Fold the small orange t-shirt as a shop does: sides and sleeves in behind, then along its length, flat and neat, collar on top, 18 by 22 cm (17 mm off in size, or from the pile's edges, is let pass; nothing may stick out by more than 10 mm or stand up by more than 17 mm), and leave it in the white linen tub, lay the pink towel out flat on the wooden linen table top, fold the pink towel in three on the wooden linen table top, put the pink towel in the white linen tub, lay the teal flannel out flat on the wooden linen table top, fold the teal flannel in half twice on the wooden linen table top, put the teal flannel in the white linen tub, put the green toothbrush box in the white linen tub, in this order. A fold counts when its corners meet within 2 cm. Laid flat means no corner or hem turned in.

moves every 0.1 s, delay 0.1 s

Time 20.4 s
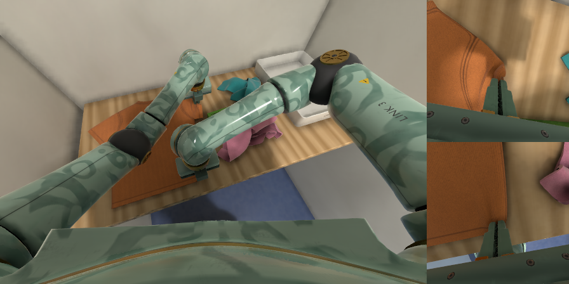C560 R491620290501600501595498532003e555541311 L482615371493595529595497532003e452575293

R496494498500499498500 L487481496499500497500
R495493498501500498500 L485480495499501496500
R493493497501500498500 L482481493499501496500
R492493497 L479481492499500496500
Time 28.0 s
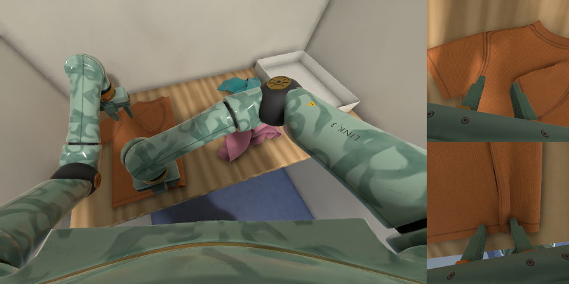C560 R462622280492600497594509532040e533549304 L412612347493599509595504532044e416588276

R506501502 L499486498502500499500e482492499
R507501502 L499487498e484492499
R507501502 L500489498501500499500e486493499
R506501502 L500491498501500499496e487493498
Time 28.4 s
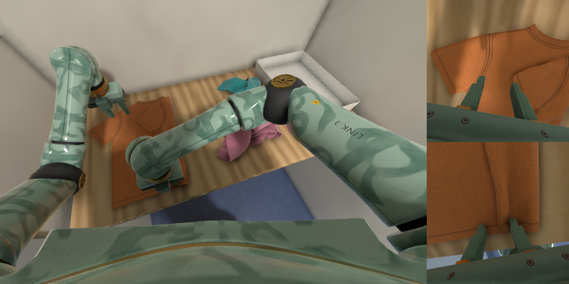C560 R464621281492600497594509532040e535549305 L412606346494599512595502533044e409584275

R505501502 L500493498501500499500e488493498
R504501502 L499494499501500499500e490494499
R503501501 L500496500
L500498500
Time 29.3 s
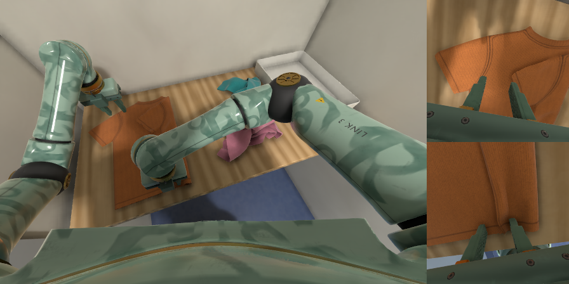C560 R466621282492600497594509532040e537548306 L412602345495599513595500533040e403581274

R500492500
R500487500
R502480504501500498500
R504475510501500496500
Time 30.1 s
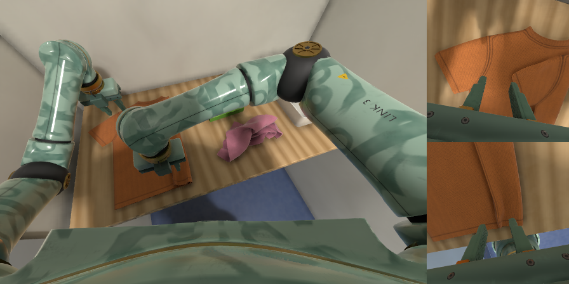C560 R469605290498600499595502533036e538537309 L412602345495599513595500532040e403581274

R502487509
R501496503
hold
hold
hold
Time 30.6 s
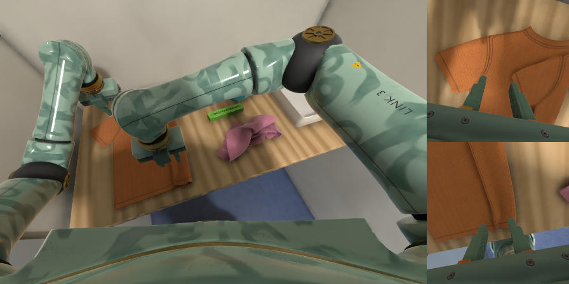C560 R469600293500600500595500533036e539532309 L412602345495599513595500532040e403581274

hold
R505500502501502500500 L505499501501502500500
R510500505501504500500 L510499503502503500500e503500501
R513499507501504500500 L514499504503504500500e502500501
R513499507501505499500 L515499504503505500500e502500501
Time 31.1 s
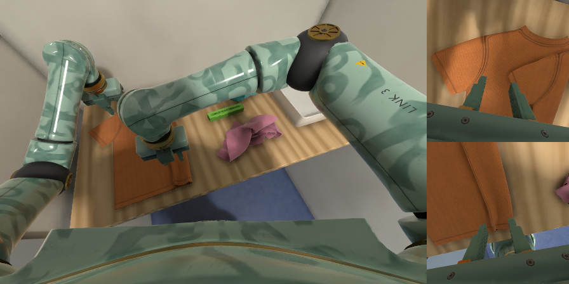C560 R472600295500600501596500529036e541531310 L414602346496599515595500530040e404581275

R514500507501505499500 L515499504503505500500e500499501
R515500507501505499500 L516499505504505500500e498498501
R517499508501506500500 L518499504504506501500
R518499509502507500500 L519499504504507501500
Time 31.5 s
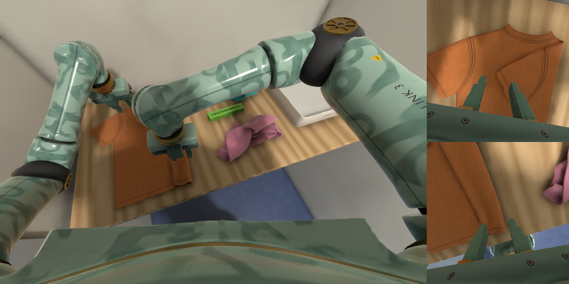C560 R478600298501600502598498522036e547530311 L421602348496598521598499522040e404581275

R520499510502508499500 L522499504505507500500
R521499510502508499500 L523499504505508500496
R523499512502508499500 L525499503506509500500
R526499513502509499500 L528498503506509500500
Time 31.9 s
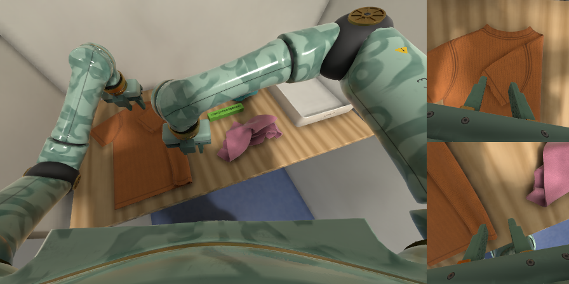C560 R487600303502600505599498510036e554527312 L430602350498596528599499511036e408583276

R528499514502510499500e527498501 L530498503506509501500
R529499514502511499500 L531498503507510501500
R530500515502512499500 L533499502506511500500e516508499
R531499516503512499500 L534499501505512500496
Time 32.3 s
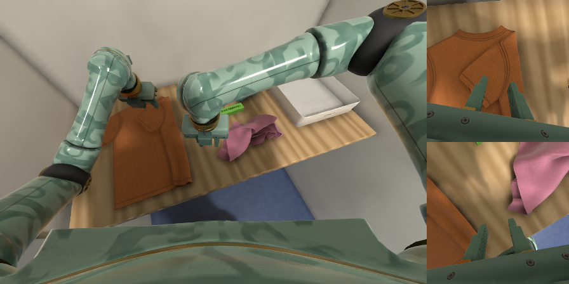C560 R499600309504600508600496494036e565526312 L443601352502593537600500496036e412586276

R533499517503512499500 L536500498501513501500
R534499517503512499500 L538500494498514502500
R534499517503512499500 L540500491496515502500
R534499517503513499500 L541499487495515501500
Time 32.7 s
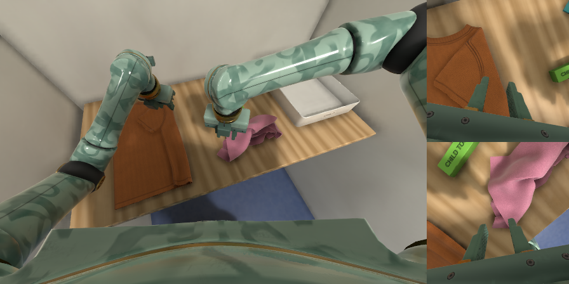C560 R513600317507599511597496476036e577523311 L459601351507593536597501476032e420587278

R534499517503513499500 L541499484495515501500
R534499517503513499500 L540499483496515502497e521499507
R533499516502512499500 L538500482496514502500
R532498516502512499500 L536500481495513501500e512494509
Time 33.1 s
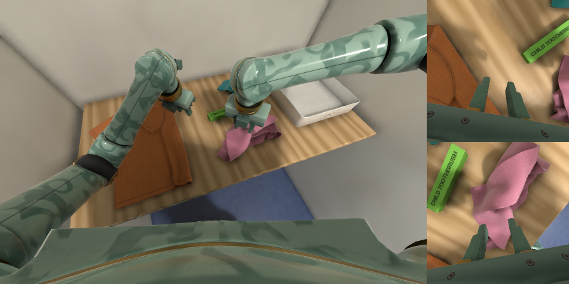C560 R528600325510599513591497458036e589522307 L477602344512595527589502455029e428586282

R531498516503511499500 L531500480495513502500e504489512
R530499515503511499500 L527500480495512503500e501486514
R528499513502510499500 L524500481495510503500e501484515
R526499513502510499500 L521500481494508504500e505484514
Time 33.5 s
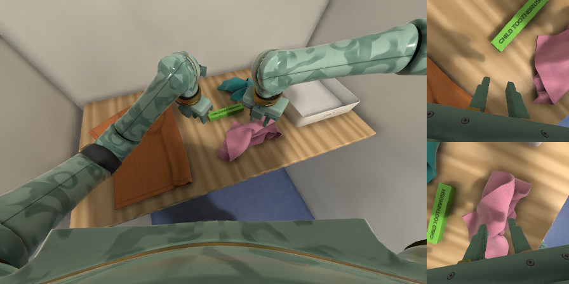C560 R541599332513598515582497443036e598521303 L490602336512598518579501439029e432582287

R524499512502509499500 L518499481494507504500e506484513
R523499511502508499500 L517499482495507504500e505483513
R520499510502508499500 L515500483496507504500
R519499509502507499500 L513500484496506503500
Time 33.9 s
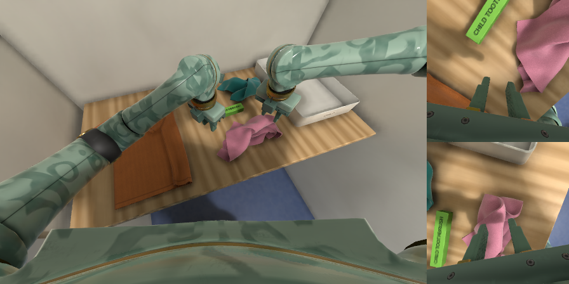C560 R551599337516597515574498433036e604521300 L498602329507599510572502431029e434575293

R517499508502506499500 L512500485496505503500e506488509
R515499507502506499500 L511499486496505503500e505484510
R514499507501505500500 L509499487497504503500e505488508
R513499506501505500494 L508499488497504502495
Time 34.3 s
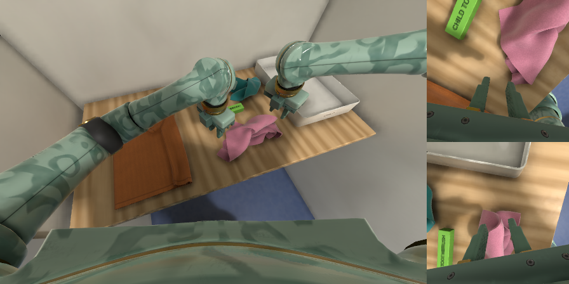C560 R558599341519597516567499426036e607521298 L504602322503600504566501425029e436570297

R513500505501505499500 L507500488497504502500
R511499505501504499500 L507499489498504502500
R507499503 L504499493
L501499497
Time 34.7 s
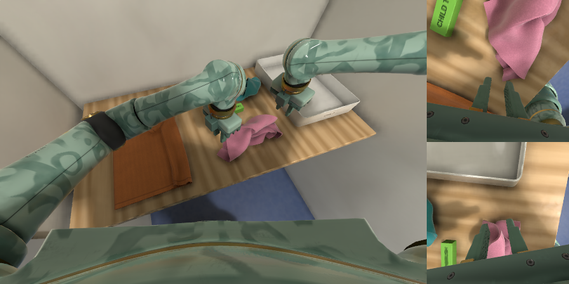C560 R563599343520597516562500422030e609522296 L507602318500600501562501422024e439567299

L499500499499500500500
hold
hold
hold
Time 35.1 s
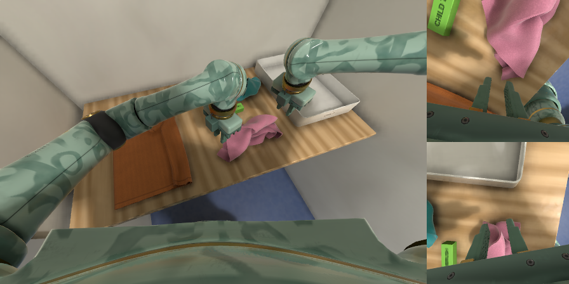C560 R564599343520597516562500422030e609522296 L507602317500600500562500422024e440566299

hold
hold
R499499499
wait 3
B500499503
B500496511
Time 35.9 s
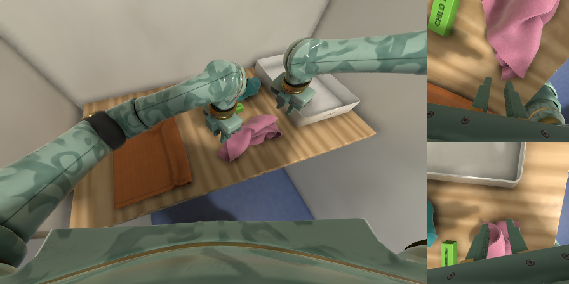C560 R563599343521597516562500422030e609521296 L507602317500600500562500422024e440566299

B501492523
B502489536
B503485547
B503482556
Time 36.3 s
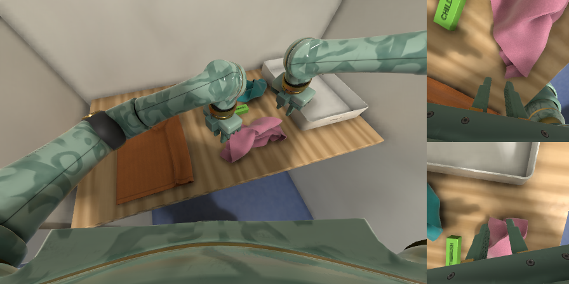C560 R563599343520597516562500422030e609522296 L507602318500600500562500422024e439566299

B503479565
B504477571
B505476575
B505476577
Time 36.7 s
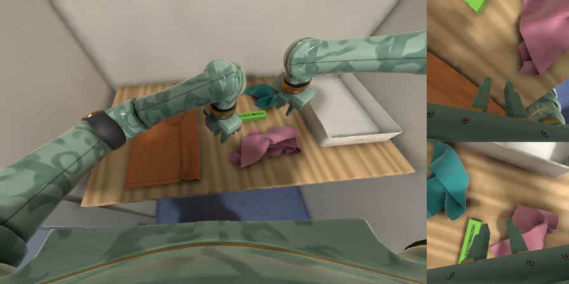C560 R563599343520597516562500422030e609522297 L507602318500600500562500422024e440566299

B505476577
B504476574
B504477570
B504479563
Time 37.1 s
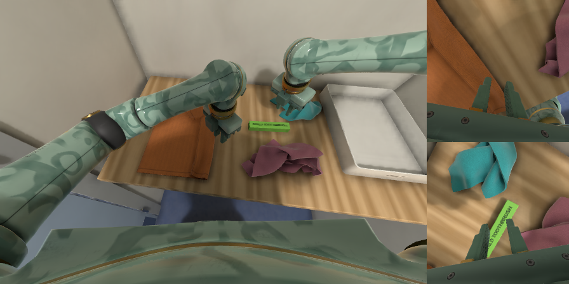C560 R564599343521597516562500422030e609521296 L507602317500600500562500422024e440566299

B503482555
B502486545
L500499499 B502490533
B501493521
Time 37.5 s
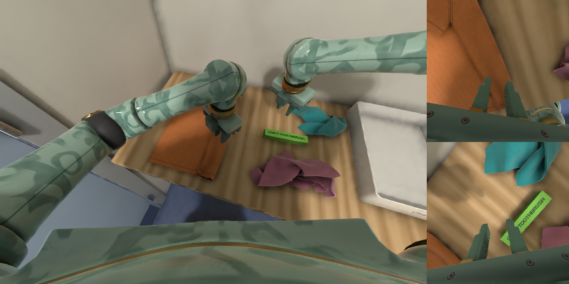C560 R563599343521597516562500422030e609521296 L507602317500600500562500422024e439566299

B500497510
B501499509
B502500519
B502500533
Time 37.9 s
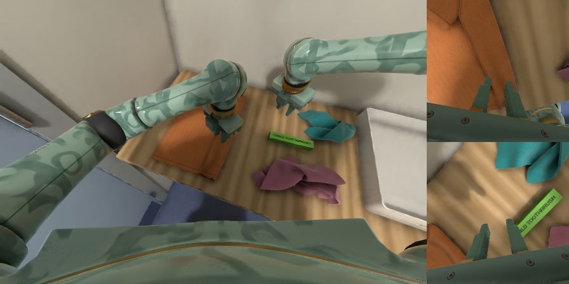C560 R563599343520597516562500422030e609522297 L507602318500600500562500422024e439566299

B502500546
B503500557
B504500565
B505500571
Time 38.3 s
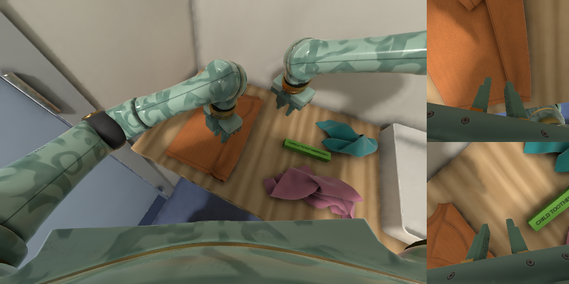C560 R563599343520597516562500422030e609522296 L507602318500600500562500422024e440566299

B505500574
B505499573
B504499570
B504500564
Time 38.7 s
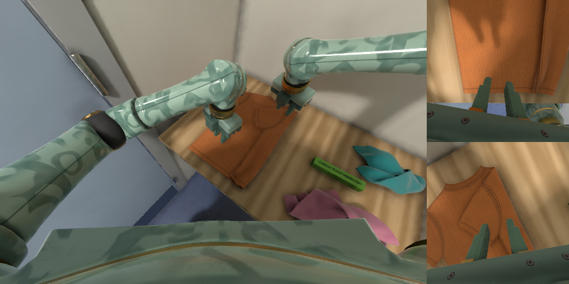C560 R564599343521597516562500422030e610521296 L507602317500600500562500422024e440566299

B503500554
B503500543
B502500530
B501500516
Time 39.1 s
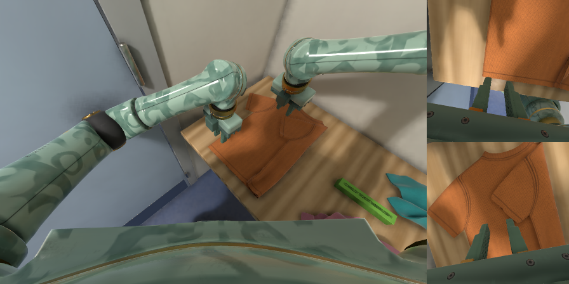C560 R564599343521597516562499422030e610521296 L507602317500600500562500422024e440566299

hold
hold
hold
hold
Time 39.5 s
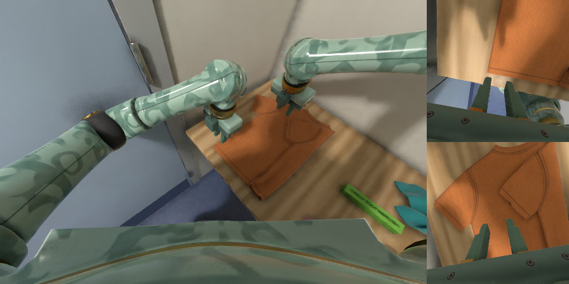C560 R564599343521597516562500422030e609521296 L507602317500600500562500422024e440566299

R497500509 L499502500
R495501519 L499504500
R493503526 L499506500
R492504529 L499507500
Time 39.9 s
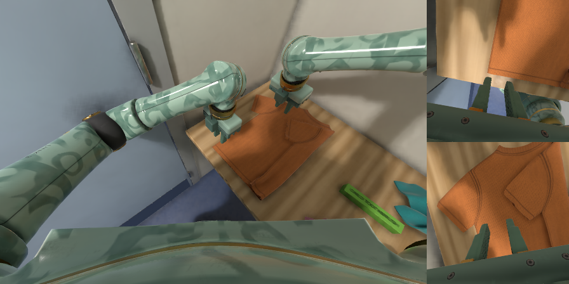C560 R562599347521597516562499422030e607522298 L506603318500600500562500421024e440567298

R491505533 L499508500
R490506537500500501500 L499509500
R489509539 L498511500
R490511539 L498512501
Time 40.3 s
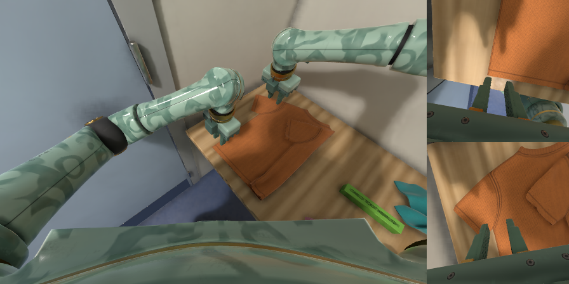C560 R559602362520597515562499422030e597526305 L506606318500600500562500422024e440570297

R492513535501501500500 L498513501
R494514530 L498513500e501513491
R496515523501500501500 L498513500500501500500
R499515516 L498513500
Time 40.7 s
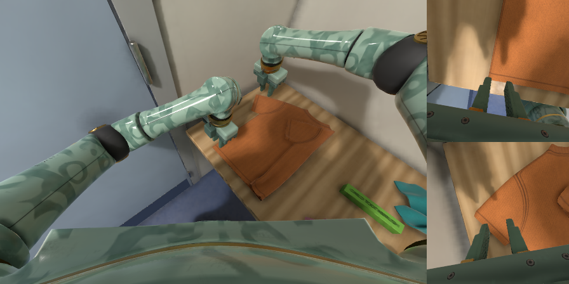C560 R555607377520597514561499421030e582534310 L505612318500600500562500422024e440575294

R500515511 L499511501
R501515508 L499510500
R501515505 L499508500
R501513504 L499507500
